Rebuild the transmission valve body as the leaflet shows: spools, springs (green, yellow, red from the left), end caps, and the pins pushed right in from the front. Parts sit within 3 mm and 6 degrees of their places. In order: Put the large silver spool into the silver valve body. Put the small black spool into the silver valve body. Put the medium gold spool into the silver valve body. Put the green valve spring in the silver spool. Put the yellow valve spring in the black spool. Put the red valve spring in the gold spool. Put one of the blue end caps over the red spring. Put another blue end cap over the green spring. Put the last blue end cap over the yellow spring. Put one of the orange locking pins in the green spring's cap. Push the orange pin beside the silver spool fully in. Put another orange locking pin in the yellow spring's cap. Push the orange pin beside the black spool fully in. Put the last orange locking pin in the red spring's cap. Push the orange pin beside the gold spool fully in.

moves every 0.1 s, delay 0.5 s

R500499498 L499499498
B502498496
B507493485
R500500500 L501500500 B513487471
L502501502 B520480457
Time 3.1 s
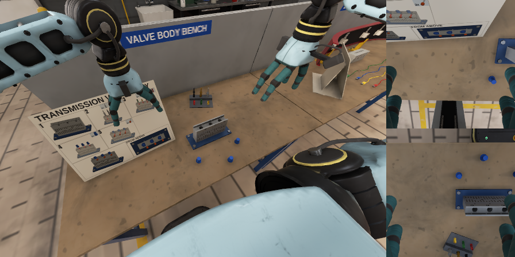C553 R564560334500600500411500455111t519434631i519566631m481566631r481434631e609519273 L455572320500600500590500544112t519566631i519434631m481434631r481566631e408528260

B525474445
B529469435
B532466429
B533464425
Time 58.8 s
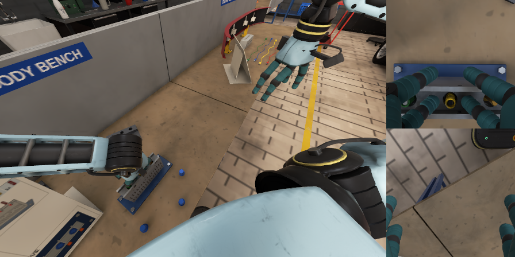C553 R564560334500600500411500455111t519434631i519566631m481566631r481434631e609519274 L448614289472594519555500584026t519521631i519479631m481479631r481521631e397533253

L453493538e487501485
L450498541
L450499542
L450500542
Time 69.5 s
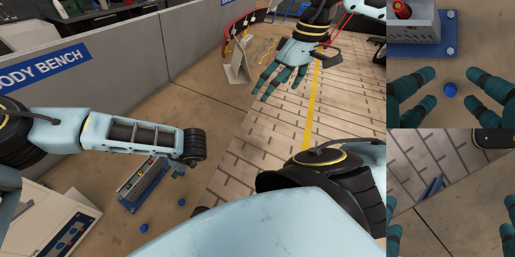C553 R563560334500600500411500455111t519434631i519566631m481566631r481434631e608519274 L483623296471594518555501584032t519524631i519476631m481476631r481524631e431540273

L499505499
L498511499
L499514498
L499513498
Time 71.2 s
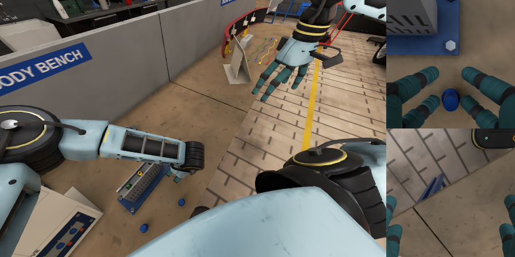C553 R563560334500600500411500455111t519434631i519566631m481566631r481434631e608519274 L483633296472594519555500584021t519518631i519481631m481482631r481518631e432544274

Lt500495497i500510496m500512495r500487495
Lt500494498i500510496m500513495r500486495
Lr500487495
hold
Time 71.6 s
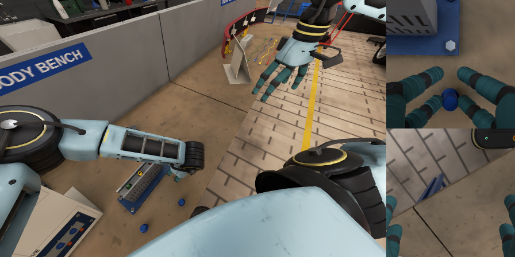C553 R563560334500600500411500455111t519434631i519566631m481566631r481434631e608519274 L483633296472594519555500584011t519513631i519486631m481484631r481516632e432544274

Lt500501501i500499501m500509497r500492497
L500492499t500504501i500494502m500504498r500496498
L500480499t500504501
L500464499t500500499i500500499m500509497r500491497
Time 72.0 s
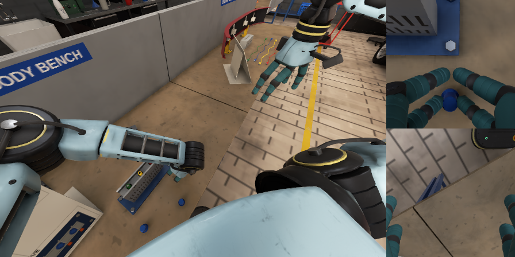C553 R563560334500600500411500455111t519434631i519566631m481566631r481434631e608519274 L483633296472594519555500584000t519508628i519494627m481485631r481514631e432544274

L499450499t500496498i500506497m500513495r500487495
L495440499500500501500
L489437500
L476444502
L458460504t500501501i500498501m500508497r500492497
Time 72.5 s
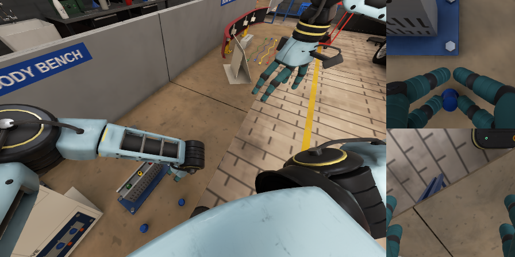C553 R563561334500600500411500455111t519434631i519566631m481566631r481434631e608519274 L483629296472594519555500584005t519511630i519490629m481484631r481514631e431541273

L444476506t500504502i500494503m500504499r500496499
L436489506
L442499505t500499500i500500501m500509497r500491497
L457509503t500495498i500506497m500513495r500487494
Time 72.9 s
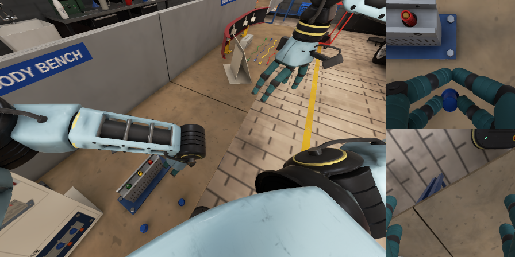C553 R563561334500600500411500455111t519434631i519566631m481566631r481434631e608519274 L480607296472594519555500583000t519508628i519495627m481485630r481514631e425531269

L474512502t500495498i500507497r500487495
L488509500
hold
Lt500504502i500495502m500504499r500496499
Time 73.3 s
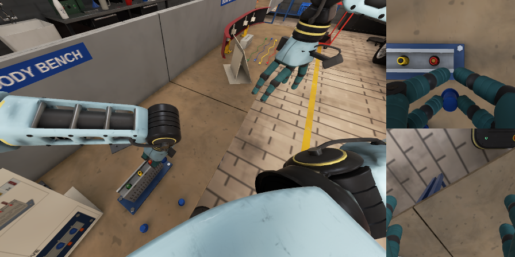C553 R563560334500600500411500455111t519434631i519566631m481566631r481434631e609519274 L463601299472594519555500583005t519511630i519490629m481485631r481515631e409528261

hold
Li500495502
Lt500499499i500501499m500509497r500491496
Lt500495498i500507497m500513495r500487495
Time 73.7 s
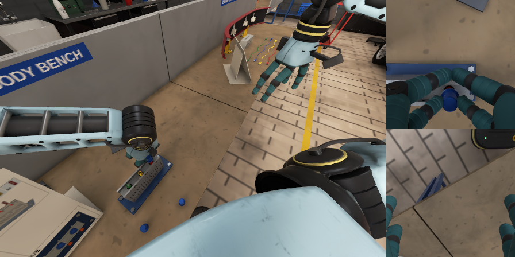C553 R564561334500600500410500455111t519434631i519566631m481566631r481434631e609519274 L455605300471594519555500583000t519508628i519494627m481485631r481514631e404530258

L500502499
L500505498t500497499
L499507498i500503499
L499507498t500504501i500494502m500504498r500496498
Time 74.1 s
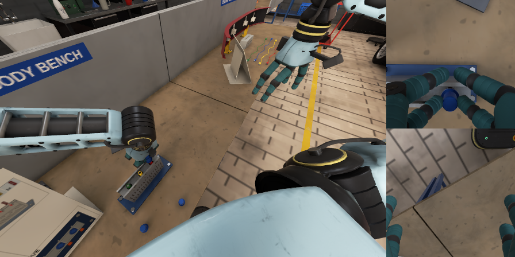C553 R564560334500600500411500455111t519434631i519566631m481566631r481434631e609519274 L455605300471594519555500584005t519511630i519490629m481484631r481515631e404530258

L499506499
L500507499i500495502m500504499r500496499
L500509499t500499500i500502500m500509497r500491497
L500511498t500495498i500507497m500513495r500487495
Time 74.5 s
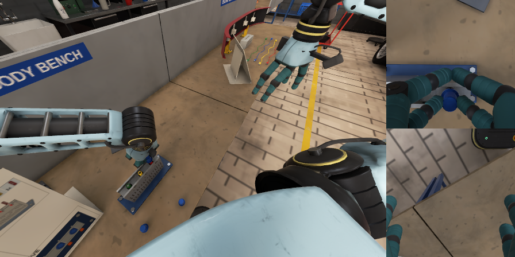C553 R564560334500600500411500455111t519434631i519566631m481566631r481434631e609519274 L455606300471594519555500584000t519508629i519494627m481485631r481514631e404531259

Le501500501
hold
Li500503499
L500500499t500504502i500495502m500504499r500496499
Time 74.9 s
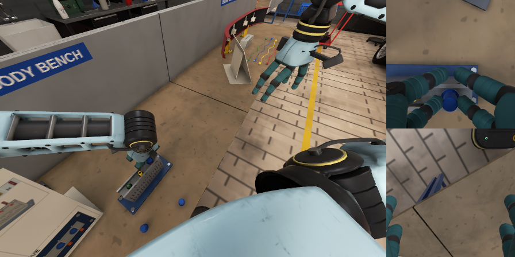C553 R564560334500600500411500455111t519434631i519566631m481566631r481434631e609519274 L455608300471594519555500584006t519511630i519490629m481484631r481515631e405532259

hold
Li500495502
Lt500499499i500502499m500509496r500490496
Lt500495498i500507497m500513495r500487495
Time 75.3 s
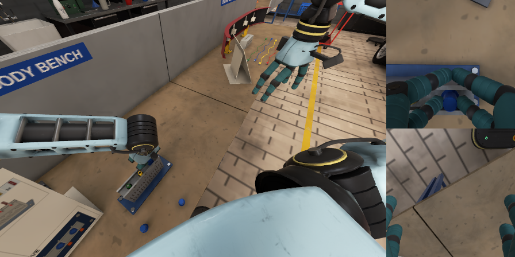C553 R564560334500600500411500455111t519434631i519566631m481566631r481434631e609519274 L455611299471594519555500584000t519508628i519494627m481485630r481514631e405532260

Lt500497499i500505498m500511496r500489496
Lt500506501i500494501m500502499r500498498
Lt500514502i500484503m500493500r500507500
Lt500515502i500483503m500491500r500510500
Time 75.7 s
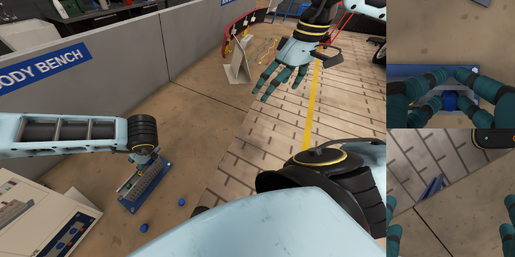C553 R564560334500600500410500455111t519434631i519566631m481566631r481434631e609519274 L455611300471594519555500584005t519511630i519490629m481485631r481515631e405532260

Lm500490500r500510500
Li500493501m500494500r500506500
Lm500498501
hold
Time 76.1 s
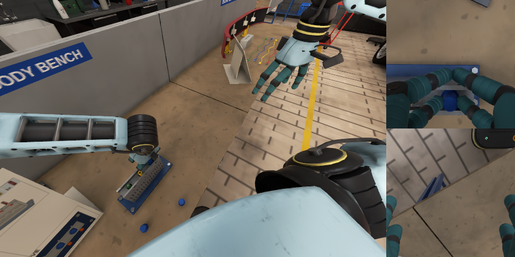C553 R564560334500600500411500455111t519434631i519566631m481566631r481434631e609519274 L455611300471594519555500584004t519511629i519492628m481485631r481515631e405532260

hold
L499488497500498500500
L499478493501494500500
L499477481501483500500
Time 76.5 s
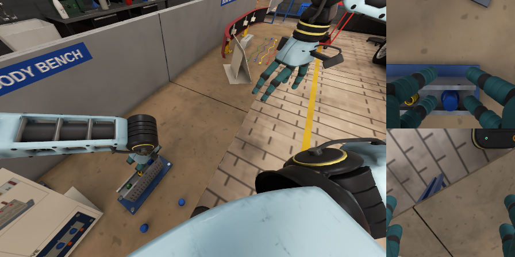C553 R564560334500600500411500455111t519434631i519566631m481566631r481434631e609519274 L455611300471594519555500584031t519524631i519477631m481475631r481524631e405532260

L498485469501472501500
L498494460500464502500
L498498457500461503500
L499499456500460503500
L499500455500459503500
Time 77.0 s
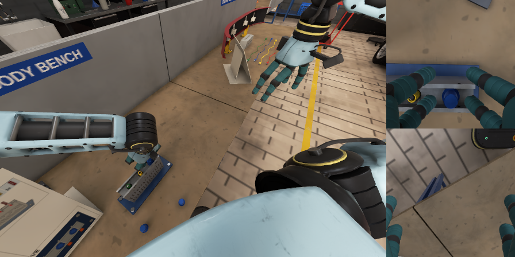C553 R564560334500600500411500455111t519434631i519566631m481566631r481434631e609519274 L455607298470594518552500586032t519524631i519476631m481476631r481524631e405529258

L500500455499459503500e502497500
L500500455498459503500
L501500456498459503500
L501500456498459503500
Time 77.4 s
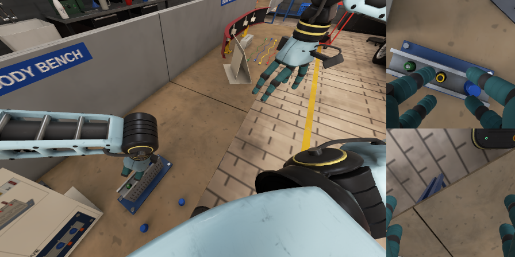C553 R564560334500600500411500455111t519434631i519566631m481566631r481434631e609519274 L454604286464593506514499599032t519524631i519476631m481476632r481525631e406528259

L501500457497459502500
L501500457497459502500
L502501458497459501500
L502505459497459501500
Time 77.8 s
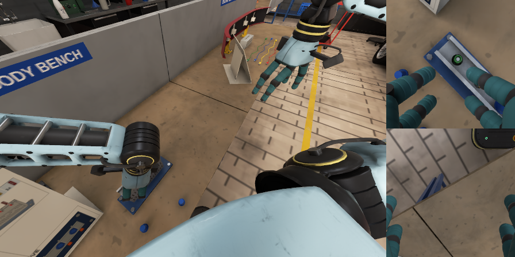C553 R564560334500600500411500455111t519434631i519566631m481566631r481434631e609519274 L454604271462592488468499595032t519524631i519476631m481476632r481525631e405527258

L503516464497459501500
L503529471497461501500
L502542481497467501500
L502548489497473500500
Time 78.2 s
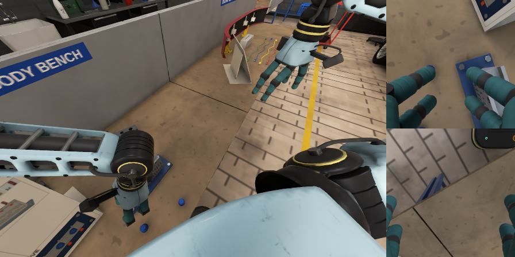C553 R564560334500600500411500455111t519434631i519566631m481566631r481434631e609519274 L455604256470591470428499570032t519524631i519476631m481476632r481525631e401527255

L501546495498480500500
L501538497499486500500
L500524498500492500500
L500511498501496500500
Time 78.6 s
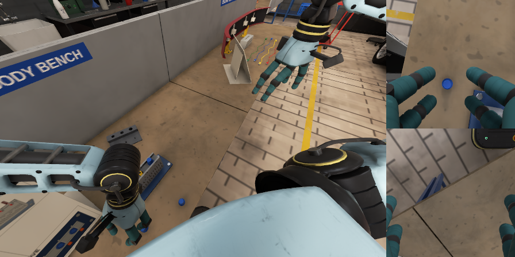C553 R564560334500600500411500455111t519434631i519566631m481566631r481434631e609519274 L456610245486589457405499531032t519524631i519476631m481476632r481525631e396532252

hold
hold
hold
hold
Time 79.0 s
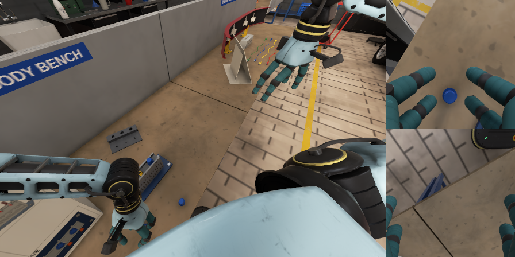C553 R564560334500600500411500455111t519434631i519566631m481566631r481434631e609519274 L457625243496588452400499508032t519524631i519476631m481476632r481525631e395540253

hold
hold
L500500500
hold
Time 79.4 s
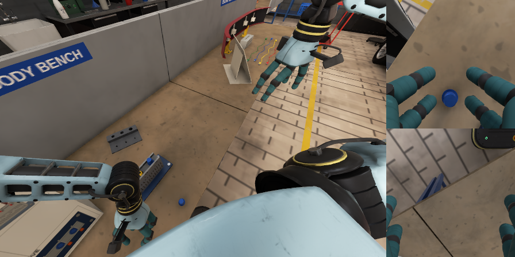C553 R564560334500600500411500455111t519434631i519566631m481566631r481434631e609519274 L457627243497588453400499506032t519524631i519476631m481476632r481525631e395540253

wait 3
L499506498500500499500
L499512498
L499515498
L500514499
L500509499
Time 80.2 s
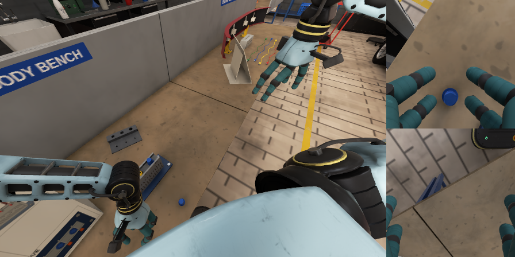C553 R564560334500600500411500455111t519434631i519566631m481566631r481434631e609519274 L457627244497588453400499506032t519524631i519476631m481476632r481525631e395540253

hold
hold
hold
Lt500494500i500505500m500507499r500495500
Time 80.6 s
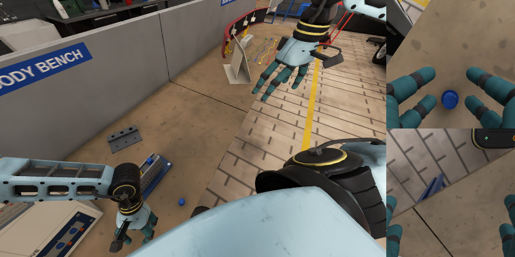C553 R564560334500600500411500455111t519434631i519566631m481566631r481434631e609519274 L457631243497588453400500506032t519524631i519476631m481476632r481525631e395543254

L500500499501500500500t500488500i500511500m500513499r500489500
Lt500488500i500511500r500489500
Lt500499500i500502500m500503500r500498500
Lt500497499i500506498m500507498r500493498
Lt500495497i500510496m500512495r500489495
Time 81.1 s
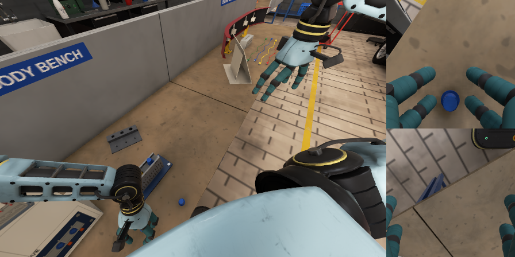C553 R564560334500600500411500455111t519434631i519566631m481566631r481434631e609519274 L457632243497588453400500506031t519523631i519477631m481477631r481524631e395543254

Lt500492497i500512496m500513495r500487495
Li500508497
hold
hold
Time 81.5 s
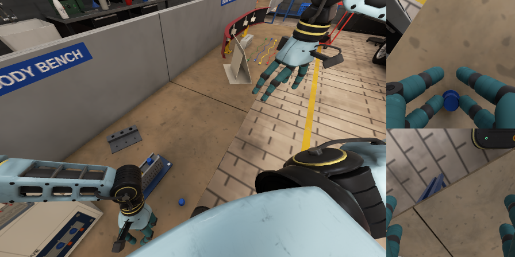C553 R564560334500600500411500455111t519434631i519566631m481566631r481434631e609519274 L457632243497588453400500506014t519515631i519485631m481485631r481517631e395543254

hold
hold
hold
hold
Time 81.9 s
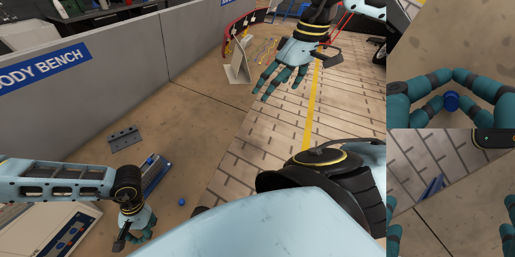C553 R564560334500600500411500455111t519434631i519566631m481566631r481434631e609519274 L457632243497588453400500506000t519508628i519494627m481486631r481516630e395543254

L499489499500499500500
L499476499500497500500
L500461499500495500500
L500450499500493500500
L499444500500491500500
L497442504499489500500
L492450516499486500500
L487460529499483500500
L482476542499481500500e493492484
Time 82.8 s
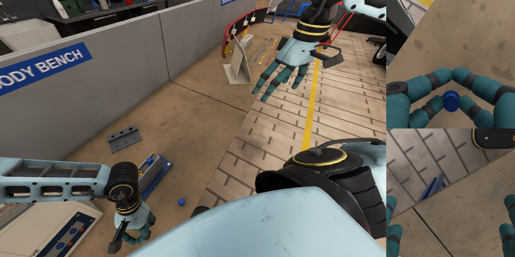C553 R564560334500600500411500455111t519434631i519566631m481566631r481434631e609519274 L457624244499589454400500502000t519508628i519494627m481486631r481516630e392537250

L478488549499480500500
L476496552500480500500
L477500550500481500500
L482506538500485500500
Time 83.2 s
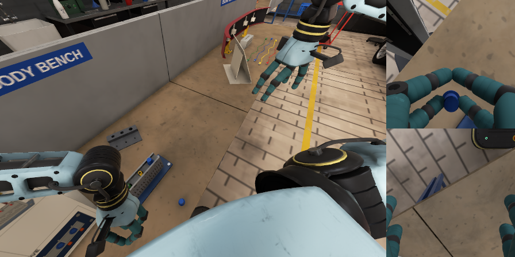C553 R564560334500600500411500455111t519434631i519566631m481566631r481434631e609519274 L456605247505589454401500488000t519508628i519494627m481486631r481516630e388530240

L488512525501490500500
L494512512501494501500
hold
hold
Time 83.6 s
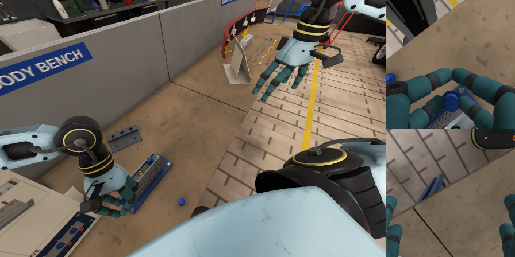C553 R564560334500600500411500455111t519434631i519566631m481566631r481434631e609519274 L449601263516588456406500466000t519508628i519494627m481486631r481516630e387530238

hold
hold
hold
hold
